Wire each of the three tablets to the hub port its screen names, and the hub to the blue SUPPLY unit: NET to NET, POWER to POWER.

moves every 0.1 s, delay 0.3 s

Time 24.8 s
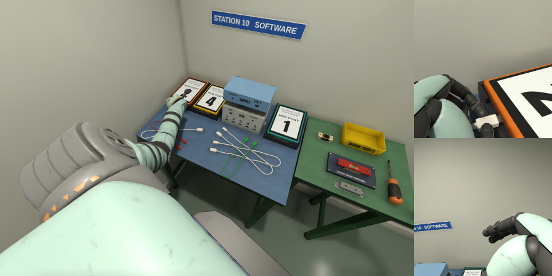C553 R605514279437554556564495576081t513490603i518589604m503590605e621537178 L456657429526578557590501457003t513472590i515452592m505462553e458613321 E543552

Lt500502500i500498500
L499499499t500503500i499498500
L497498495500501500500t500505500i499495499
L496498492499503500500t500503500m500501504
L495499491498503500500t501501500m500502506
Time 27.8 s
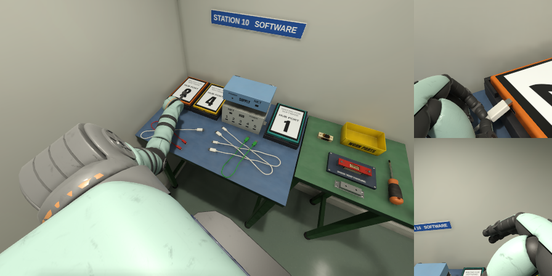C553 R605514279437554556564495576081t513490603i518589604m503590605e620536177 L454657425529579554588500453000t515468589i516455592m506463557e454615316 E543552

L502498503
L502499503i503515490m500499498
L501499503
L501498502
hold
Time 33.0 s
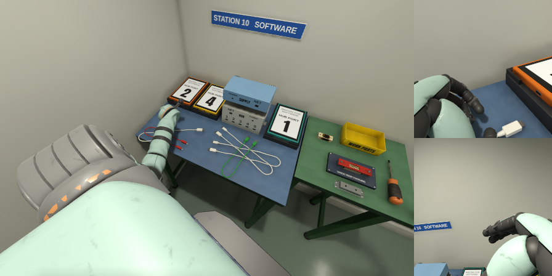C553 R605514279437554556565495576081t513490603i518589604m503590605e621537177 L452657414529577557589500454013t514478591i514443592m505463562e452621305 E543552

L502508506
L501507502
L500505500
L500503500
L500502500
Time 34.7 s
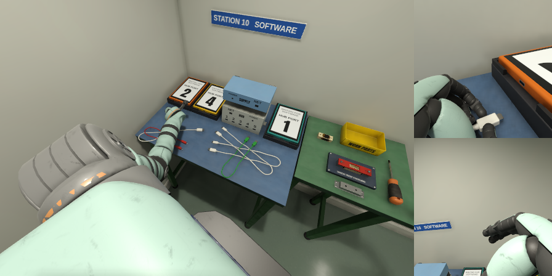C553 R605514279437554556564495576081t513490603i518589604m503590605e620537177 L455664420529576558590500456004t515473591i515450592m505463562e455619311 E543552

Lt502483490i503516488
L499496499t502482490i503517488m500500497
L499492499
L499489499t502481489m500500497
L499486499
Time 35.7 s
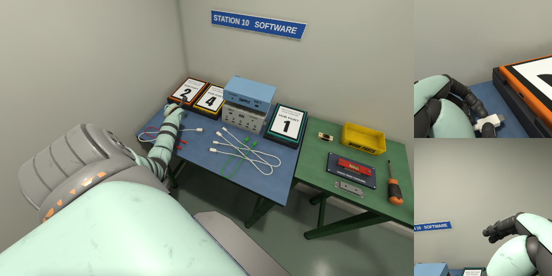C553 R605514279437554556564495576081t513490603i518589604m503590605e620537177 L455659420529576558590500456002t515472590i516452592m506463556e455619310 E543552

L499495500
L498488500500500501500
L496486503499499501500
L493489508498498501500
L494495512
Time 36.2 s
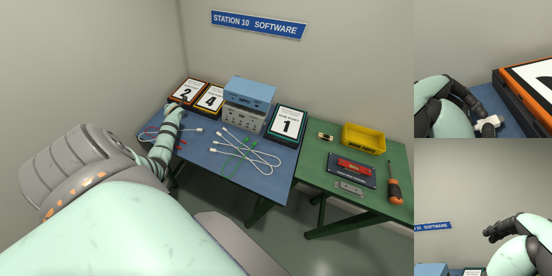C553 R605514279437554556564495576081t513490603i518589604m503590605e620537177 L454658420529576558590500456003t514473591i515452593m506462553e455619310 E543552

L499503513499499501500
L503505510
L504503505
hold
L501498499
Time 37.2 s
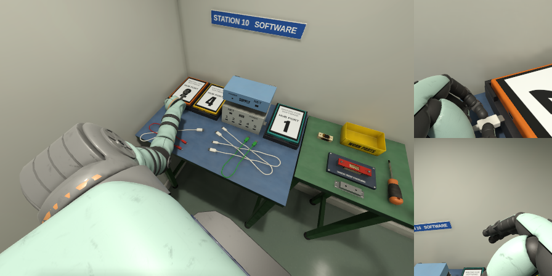C553 R605514279437554556564495576081t513490603i518589604m503590605e620537177 L454656426526578557591501458003t514473591i515452593m506462553e457615317 E543552

L502498504
L501498502
L500498501
L500498501
hold
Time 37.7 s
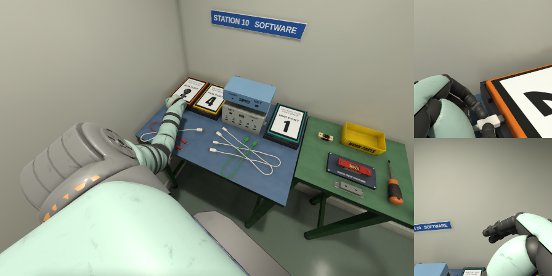C553 R605514279437554556564495576081t513490603i518589604m503590605e620537177 L455657428526578557591501458003t514473591i515452593m506462553e458614319 E543552

hold
L499499498
L498498496
hold
hold
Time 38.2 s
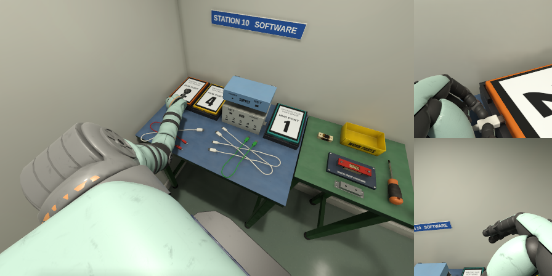C553 R605514279437554556564495576081t513490603i518589604m503590605e621537177 L455656428526578557591501458003t514473591i515452593m506462553e458614320 E543552

hold
L500499500
L500498501
L501498502
hold
hold
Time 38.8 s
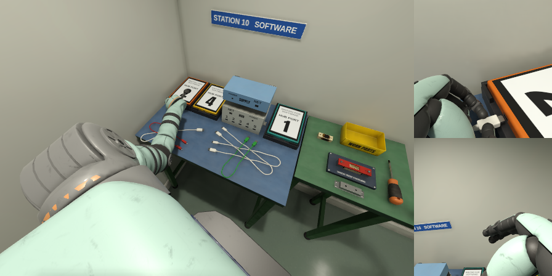C553 R605514279437554556564495576081t513490603i518589604m503590605e620537177 L455656428526578557591501458003t514473591i515452593m506462553e458614319 E543552

L500498500
hold
L500498500t504482489i504518486
hold
hold
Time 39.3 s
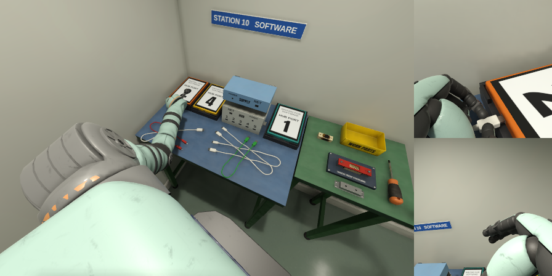C553 R605514279437554556564495576081t513490603i518589604m503590605e621537177 L455656428526578557591501458003t514473591i515452593m506462553e458614320 E543552

L499498498e496501499
L498498496
hold
hold
hold
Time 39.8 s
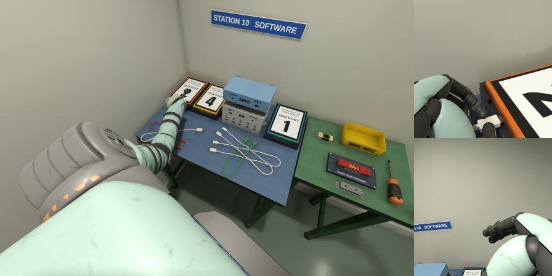C553 R605514279437554556564495576081t513490603i518589604m503590605e620536177 L455656428526578557591501458003t516473591i516452592m506462553e457614319 E543552

hold
L499499499502503499500
L499499499504506498500
L498499499505507498500
L498499498504507498500
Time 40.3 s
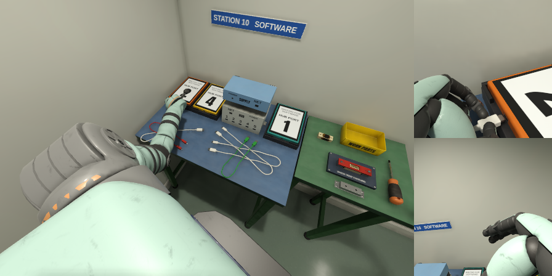C553 R605514279437554556564495576081t513490603i518589604m503590605e620536177 L455656427528577558590501456003t516473591i516453592m506462553e456614318 E543552

L499499498502505498500
hold
hold
hold
L500498500
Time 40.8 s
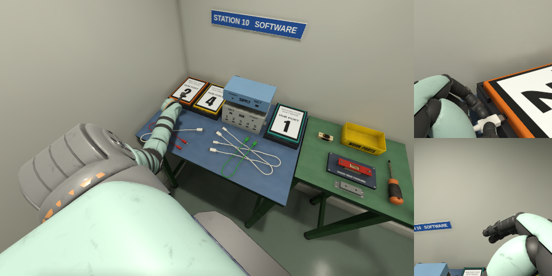C553 R605514279437554556564495576081t513490603i518589604m503590605e621536177 L455656427535573559585501448003t516473591i516453592m506462553e451615316 E543552

L500498501
L500498502
L501498502
hold
hold
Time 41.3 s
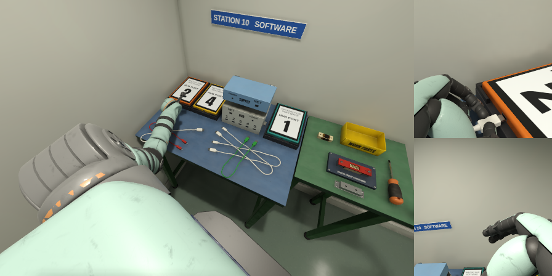C553 R605514279437554556564495576081t513490603i518589604m503590605e620536177 L455656428535573559585501448003t516473591i516453592m506462553e451615316 E543552

L499499498
L498499496
hold
L498498498
hold
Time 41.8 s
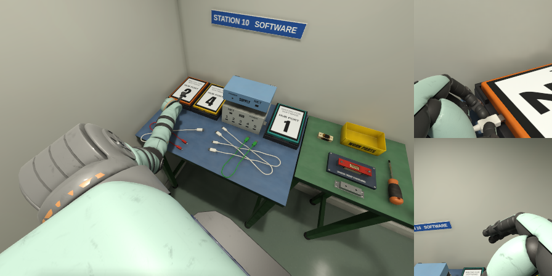C553 R605514279437554556564495576081t513490603i518589604m503590605e620536177 L455656428535573559585501448003t516473591i516453592m506462553e451615317 E543552

hold
L499499500
L500499501
hold
L500499501
L501499501
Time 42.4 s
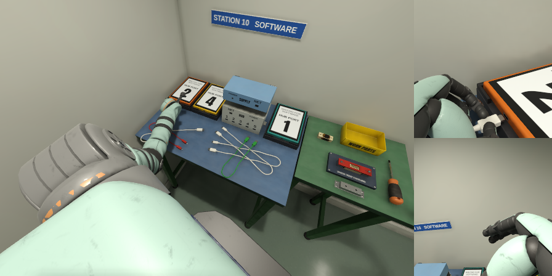C553 R605514279437554556564495576081t513490603i518589604m503590605e620536177 L455656427535573559585501448003t516473591i516453592m506462553e451615316 E543552

L501498501
hold
hold
hold
hold
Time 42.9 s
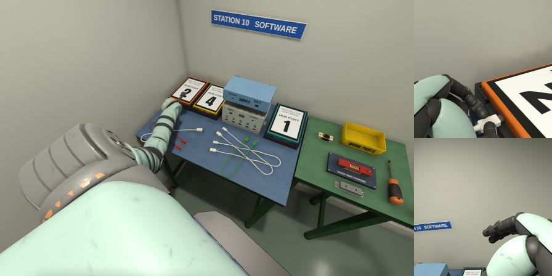C553 R605514279437554556564495576081t513490603i518589604m503590605e621536177 L455656428535573559585501448003t517473591i516453592m506462553e452615317 E543552

L500499500501500500500t501478486i505520483
L500500501502500499500t502474481i506523477
L501500502t502473480i506524476
L501499503t503471479i507526476
L502499504
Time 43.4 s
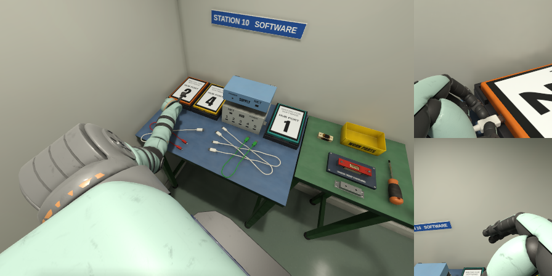C553 R605514279437554556564495576081t513490603i518589604m503590605e621536177 L455656429536572560585501448003t516473591i515453592m506462553e452615317 E543552

L502499504
L502499504t504471477
hold
hold
hold
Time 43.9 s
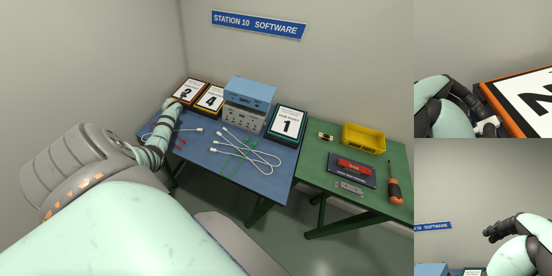C553 R605514279437554556564495576081t513490603i518589604m503590605e621537178 L456657430536572560585501448003t515473592i515453592m506462553e452614319 E543552

L501499500t502483490i503516490
L500499499t501500500i500501500
Lt500501500i500499500
Lt500502500i500498500
Lt500503500i500497500
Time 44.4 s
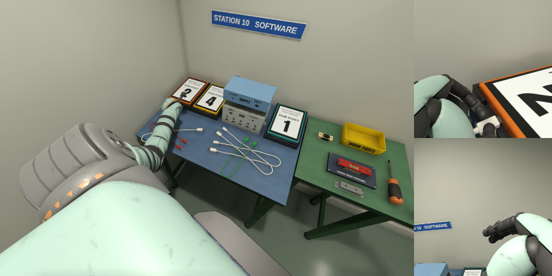C553 R605514279437554556564495576081t513490603i518589604m503590605e621537177 L456657429536572560585501448003t515473592i516453592m506462553e452614318 E543552

L499498497t500504500i500497500
L497499494497499501500t500504499i499494499m500501504
L496499492494497503500t500502499m500500505
L496499491494496503500t500500499m500500505
L496499492495496503500m500500505
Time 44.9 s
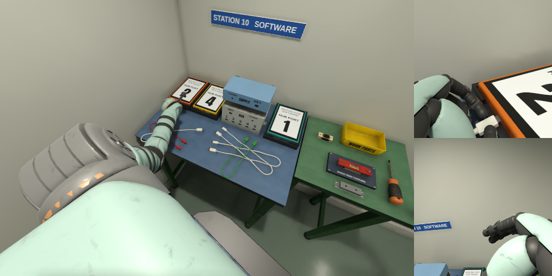C553 R605514279437554556564495576081t513490603i518589604m503590605e620536177 L455657428535573559586500448009t515477592i515448592m506463554e452615317 E543552

L497500495496497502500m500501504
L499501498
L500500499500500500500m500500502
hold
hold
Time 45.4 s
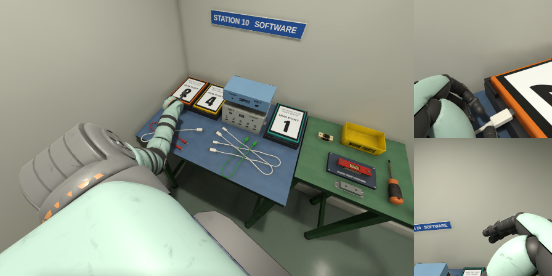C553 R605514279437554556564495576081t513490603i518589604m503590605e620536177 L453657425529579554588500453010t515477591i515445591m506463561e454615316 E543552

L499502500t500497500i500502500
L499505500t500495500i501505500
L499503500
Li501505500
Li500505500
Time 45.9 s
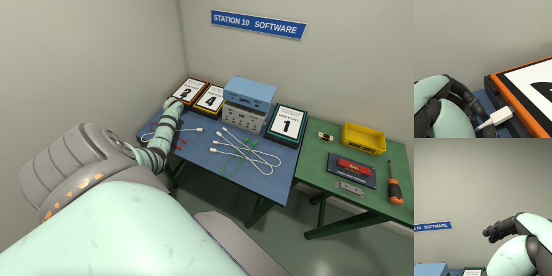C553 R605514279437554556564495576081t513490603i518589604m503590605e620536177 L454659425529579554588500453008t515475591i515446591m506463562e454615317 E543552

Lt500499500i500505500
L500496500t500498500i500505500
L501494501t500497500i501505500
L501493500t500496500
L501493500t500495500
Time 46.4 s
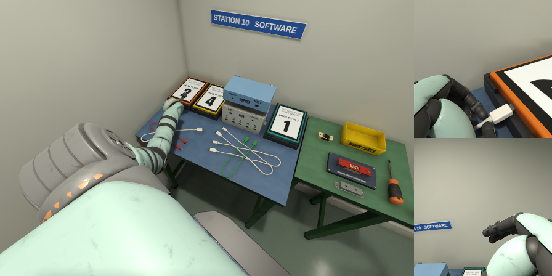C553 R605514279437554556564495576081t513490603i518589604m503590605e620536177 L454659426529579554588500453000t515471591i516454592m506463562e454615317 E543552

L502496502t501496497i501505497m500500499
L503497503t501495497i501506496m500500498
L503498504t501494497i501507496m500500497
L504498505t501493497i501507496m500500497
L504498506i501508496m500500497
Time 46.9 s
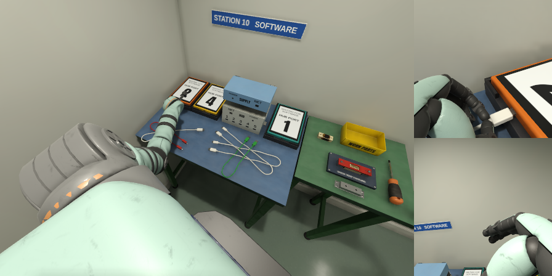C553 R605514279437554556564495576081t513490603i518589604m503590605e621537177 L454657426529579554588500453000t515469591i516456592m506463561e455615318 E543552

L505498507t502492496i502508495
L506499507
L506499507t501491495i502510494m500500499
hold
L504499506t501489495m500500498
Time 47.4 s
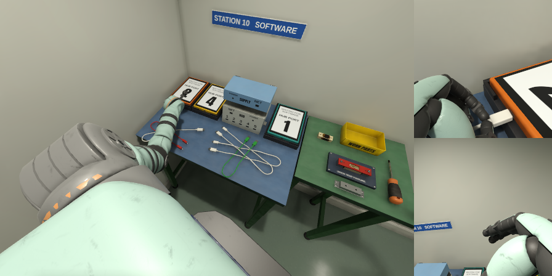C553 R605514279437554556564495576081t513490603i518589604m503590605e621537178 L455657427529579554588500453000t514469590i516456591m506463558e456614319 E543552

Li502511494
Lt502488494
L504499505i502511493
L502499502t501493496i501506496m500500501
L501499499t500502499i499495499m500500504
L500499499t500509500i499487500m500500503
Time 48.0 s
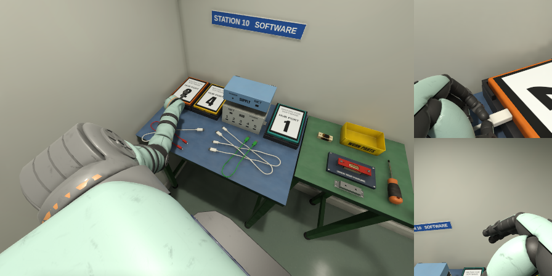C553 R605514279437554556564495576081t513490603i518589604m503590605e621537178 L455657428529579554588500453000t514469591i516456591m506463556e456614320 E543552

L500499499t500511501i499486500
Lt500511502i498488501m499500502
L499497497t500504500i499496500m499500504
L497492492m500500503
L496485485500501500500i500501500e492508485
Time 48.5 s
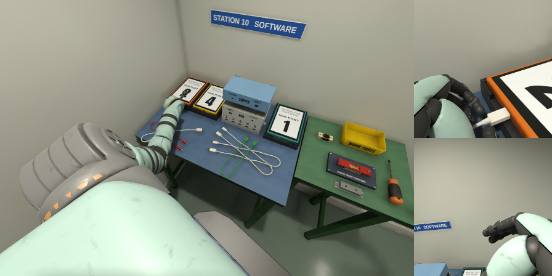C553 R605514279437554556564496576081t513490603i518589604m503590605e620536177 L454657426529579554588500453014t514479591i515442591m505463559e455615317 E543552

L497481476499504499500t500499500i500501500
L500480468498507498500
L503482461498509498500
L506484456498511498500
L508486454498511498500e484508462
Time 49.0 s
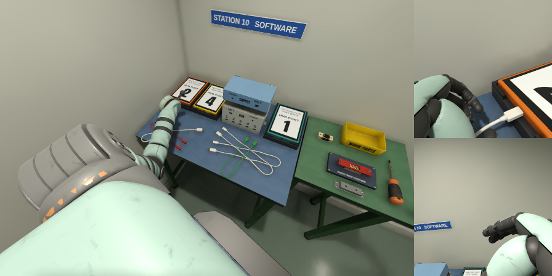C553 R605514279437554556564495576081t513490603i518589604m503590605e620536177 L454650416533579551585498448014t514479590i514442591m505463562e451620307 E543552

L510489454497511498500e476504464
L512492454497512497500e472500465
L513494454497512497500e470496466
L513495454496511498500e469493468
L513497454496512498500e473492469
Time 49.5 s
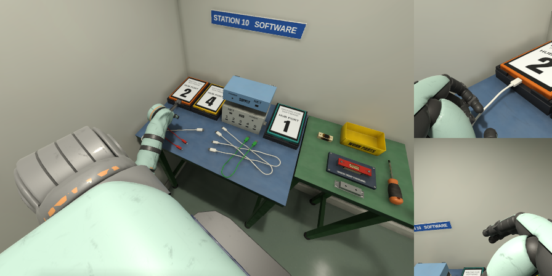C553 R605514279437554556564495576081t513490603i518589604m503590605e621536177 L459643391545580540573493432014t514479590i514442591m505463562e440623286 E543552

L514498454496512498500e474489470
L515499454497511498500e473486471
L516500454496512498500
L516502454496512498500
L516502455496511498500e481484474
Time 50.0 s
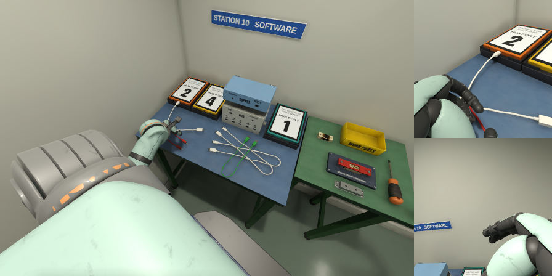C553 R605514279437554556564495576081t513490603i518589604m503590605e621537177 L467642367553581526559488420014t514479590i514442591m505463562e428620272 E543552

L516503455496512499500e475480480
L517505455496512499500e481482479
L517507455496511499500e489485478
L517508456496511499500e492486478
L517509456496512499500
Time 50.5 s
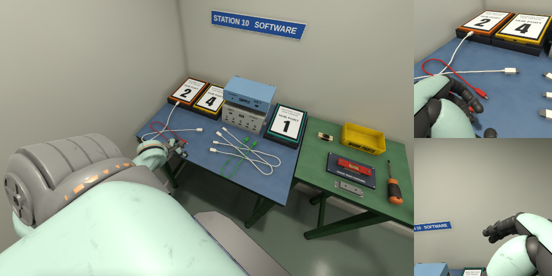C553 R605514279437554556564495576081t513490603i518589604m503590605e621537178 L477644339559581507538481410014t514479590i514442591m505463562e417610254 E543552

L518511456496512499500
L518513457496512500500
L518515458496512500500
L518517460496511500500e497493493
L517519464496510500500e492496504
